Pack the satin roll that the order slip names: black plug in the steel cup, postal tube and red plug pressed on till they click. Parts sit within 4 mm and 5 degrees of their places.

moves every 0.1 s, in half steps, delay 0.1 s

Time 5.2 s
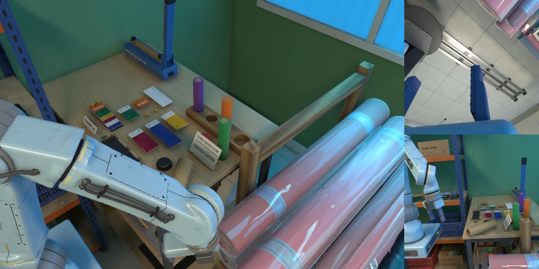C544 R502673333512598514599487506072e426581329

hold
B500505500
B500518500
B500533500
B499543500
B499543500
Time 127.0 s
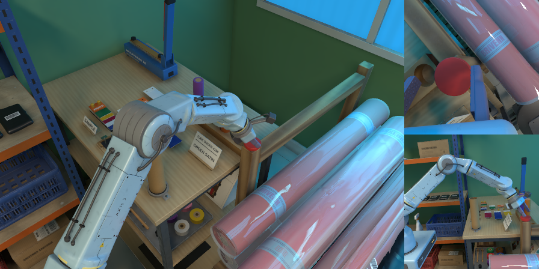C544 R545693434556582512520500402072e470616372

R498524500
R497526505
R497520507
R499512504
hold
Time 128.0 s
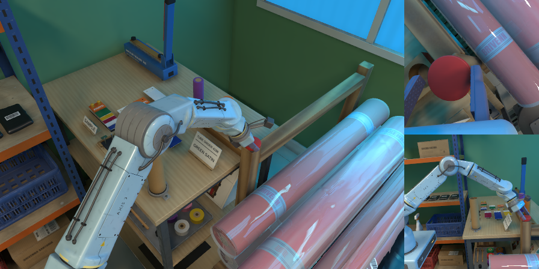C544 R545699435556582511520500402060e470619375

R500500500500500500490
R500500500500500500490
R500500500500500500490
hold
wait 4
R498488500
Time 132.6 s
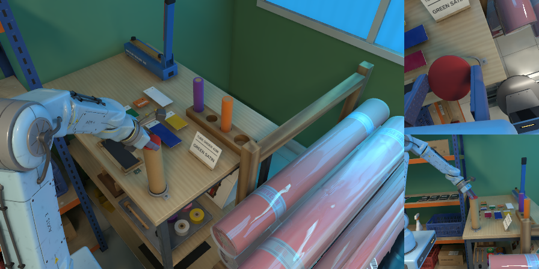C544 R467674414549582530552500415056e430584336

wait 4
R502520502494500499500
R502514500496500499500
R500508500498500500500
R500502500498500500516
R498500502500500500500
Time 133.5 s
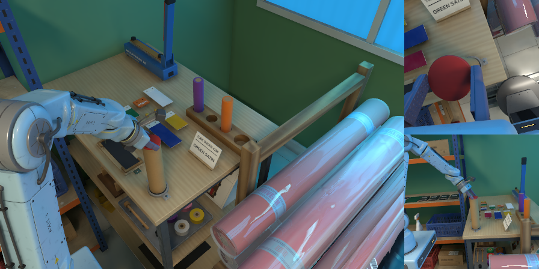C544 R467674414549582530552500415056e430584335

R498500502500500500500
hold
R500498498
R501492494
R500486490
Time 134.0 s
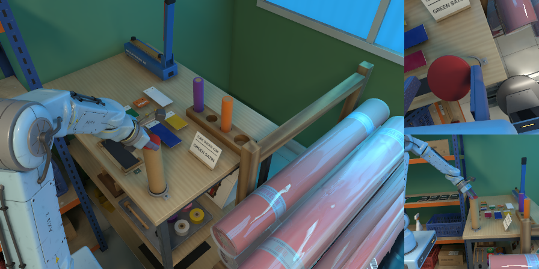C544 R467674414549582530552500415072e430584335

R496470487
R490454488
R485436484
R483424483
R481428483
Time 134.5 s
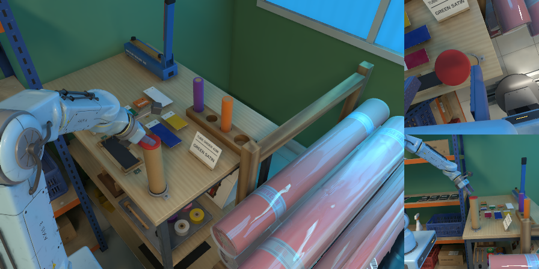C544 R465662410549582530552500415072e429581323

R484438487
R490456489
R493474495
R496490499
hold
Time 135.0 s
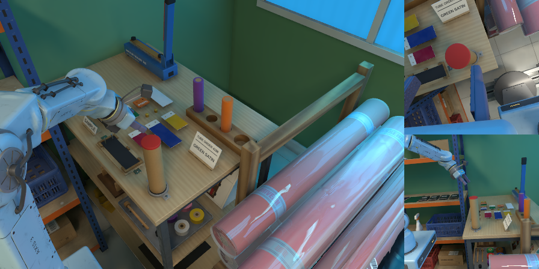C544 R462649407550582530552500415072e428580316

hold
hold
R500500500
hold
hold
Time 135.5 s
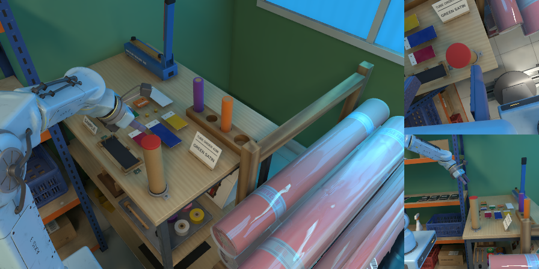C544 R461649407550582530552500415072e428580316

hold
hold
hold
hold
hold
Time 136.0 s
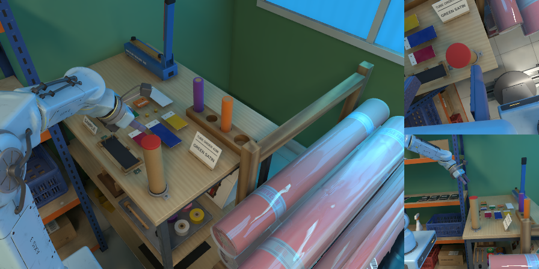C544 R461649407550582530552500415072e428580316

done
